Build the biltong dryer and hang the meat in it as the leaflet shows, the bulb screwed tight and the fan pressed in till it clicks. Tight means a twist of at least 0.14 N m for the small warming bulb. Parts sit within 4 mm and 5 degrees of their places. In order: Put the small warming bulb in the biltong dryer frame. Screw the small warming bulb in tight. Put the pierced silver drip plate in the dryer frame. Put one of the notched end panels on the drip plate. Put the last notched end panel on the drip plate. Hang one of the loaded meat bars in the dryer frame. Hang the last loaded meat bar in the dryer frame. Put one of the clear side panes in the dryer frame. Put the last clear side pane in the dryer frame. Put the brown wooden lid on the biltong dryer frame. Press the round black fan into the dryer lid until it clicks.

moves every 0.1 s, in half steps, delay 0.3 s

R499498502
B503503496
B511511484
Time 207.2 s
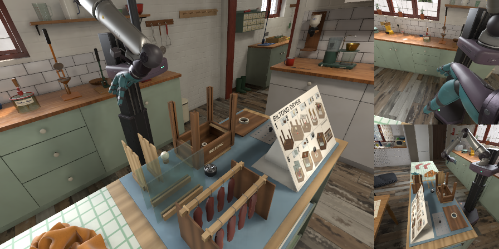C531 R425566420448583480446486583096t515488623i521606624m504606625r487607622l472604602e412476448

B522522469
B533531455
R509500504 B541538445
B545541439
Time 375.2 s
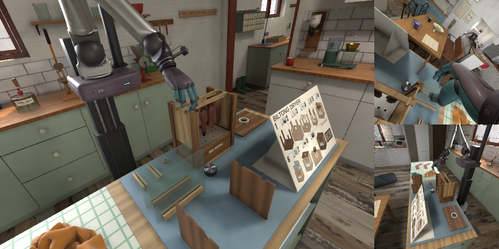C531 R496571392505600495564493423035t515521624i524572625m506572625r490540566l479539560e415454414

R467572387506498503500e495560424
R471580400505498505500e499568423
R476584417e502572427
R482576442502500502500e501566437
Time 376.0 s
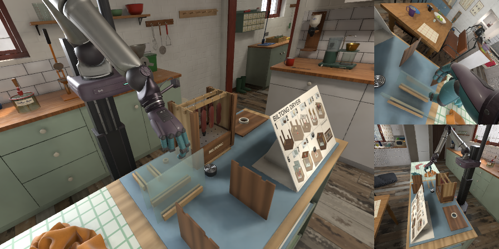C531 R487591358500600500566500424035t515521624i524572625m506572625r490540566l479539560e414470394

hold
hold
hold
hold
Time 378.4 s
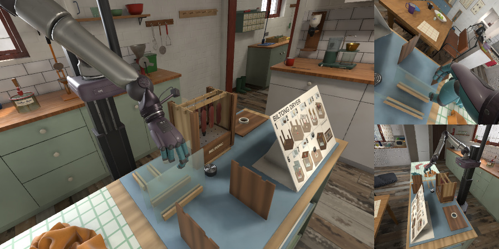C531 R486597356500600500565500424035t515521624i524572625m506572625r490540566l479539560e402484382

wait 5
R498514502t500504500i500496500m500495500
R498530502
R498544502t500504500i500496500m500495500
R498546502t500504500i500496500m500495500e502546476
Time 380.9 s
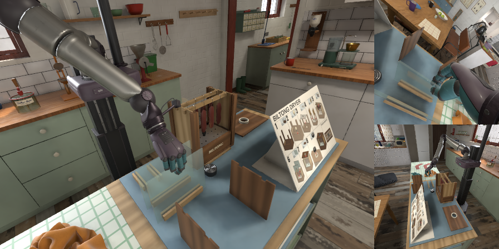C531 R486606357500600500566500425002t515535624i524552625m506552626r490540566l479539560e402493377

R497436504m498477485e497446528
R497436504r500500497e495448528
R499444506r500500497l500500498
R499464504
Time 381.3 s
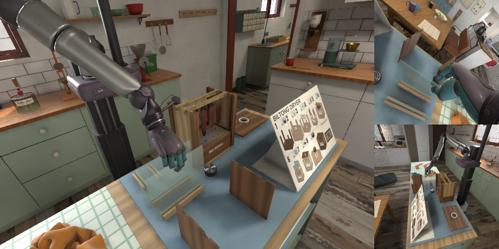C531 R486602357500600500566500425000t515538624i523552624m506551626r491540562l479540555e402490379

Ri496479489r499501497l500500498
hold
hold
R498496502t505540476i496479489r500501499l500501499
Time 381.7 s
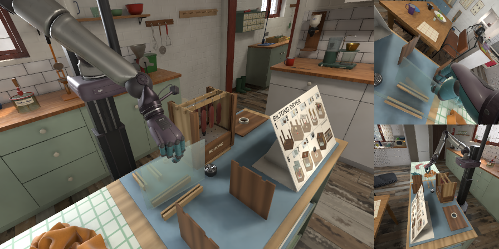C531 R486594357500600500566500425000t516538624i523552625m506551625r491540559l479540553e401482382

hold
R498494502
R498482502m498478485r500502499l500501499
R498466502
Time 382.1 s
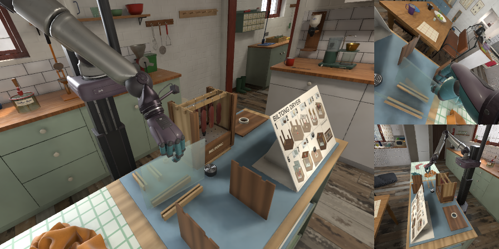C531 R486594357500600500566500424000t516538624i523552625m506551625r490541557l479541552e401482383

R499438504
R501414506e491440543
R506388513e485430554
R507370517e477428561
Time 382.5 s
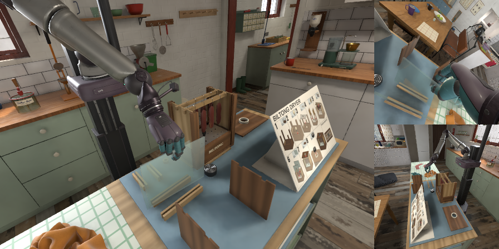C531 R486591357500600500566500424000t516538624i523552625m506551625r490543556l478542551e401480384

R514360527e473430562
R518358536500496498500
R526364549501494496500
R532370560501492494500t504540477
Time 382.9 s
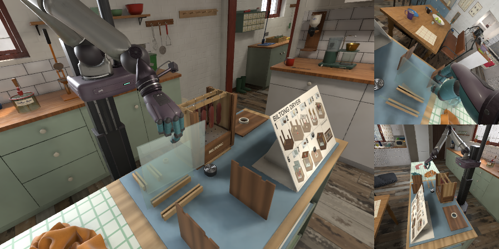C531 R487574358500600500565500424000t516538624i523552625m506551625r490543556l478542551e399470392

R540380574501492494500
R546388585501492494500
R553400594501492494500
R559412604501492494500
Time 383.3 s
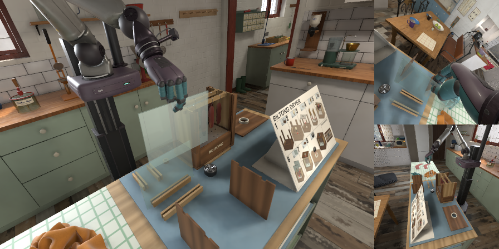C531 R491556364502600500567498426000t516538624i523552625m506551625r490543556l478542551e394460401

R562424610501492494500
R566434615501492494500
R567444619
R570452622499494496500
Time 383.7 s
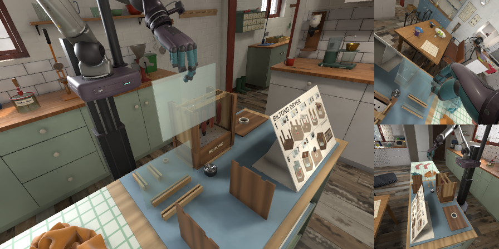C531 R500538380506600500570496429000t516538624i523552625m506551625r490543556l478542551e394455408

R570462624
R568472623
R562490612t503539477i496480490m498477484
R551508594
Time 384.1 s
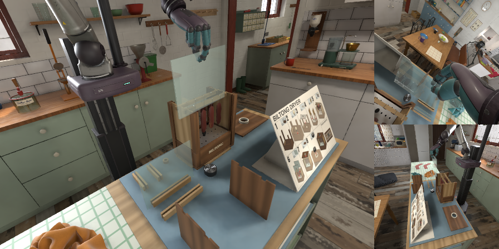C531 R511530398508600500573494432000t516538624i523552625m506551625r490543556l478542551e400452414

R534524565e553508509
R518530536e538506504
R506522515
R499512506
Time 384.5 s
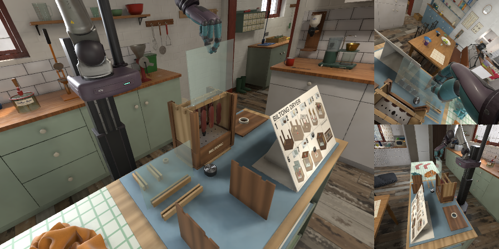C531 R521529416508600500573494432000t515538624i522553625m506550625r490543556l478542551e410452417

hold
hold
hold
hold
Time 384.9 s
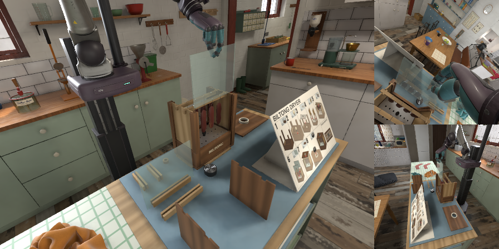C531 R523532419508600500573494432000t515538624i522553625m506550625r490543556l478542551e415452417

hold
hold
hold
R494496499
hold
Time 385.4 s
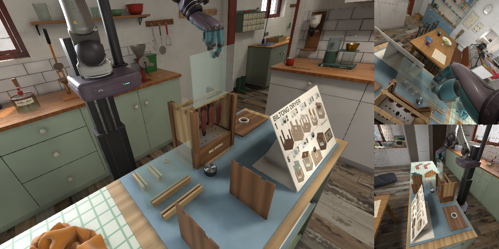C531 R523533419508600500573494432000t515538624i522553625m506550625r490543556l478542551e415452417

hold
R494496499t502539477
hold
R496496499
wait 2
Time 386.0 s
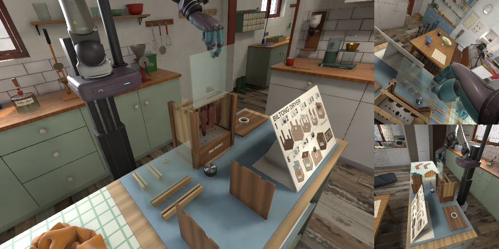C531 R523533418508600500573494432000t515538624i522553625m506550625r490543556l478542551e415452417

hold
R496498501500500498500
hold
R496500499502500498500
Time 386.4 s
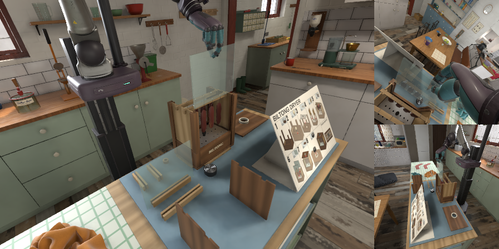C531 R523532418508600500573494432000t515538624i522553625m506550625r490543556l478542551e415452417

R498500500502498498500
hold
R498500500501498496500
hold
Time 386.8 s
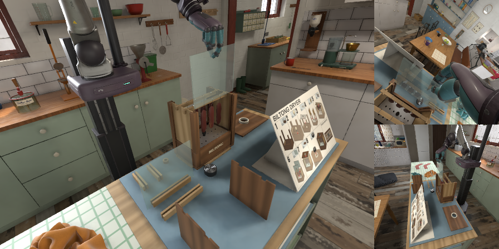C531 R523533418509600501573494432000t515538624i522553625m506550625r490543556l478542551e414452417

hold
R496498501
Rt502539478m498477483
hold
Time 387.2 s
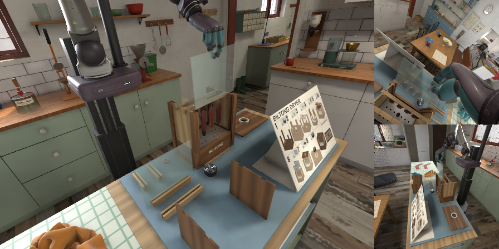C531 R523533418510599501574493433000t515538624i522553625m506550625r490543556l478542551e414452417

hold
hold
hold
hold
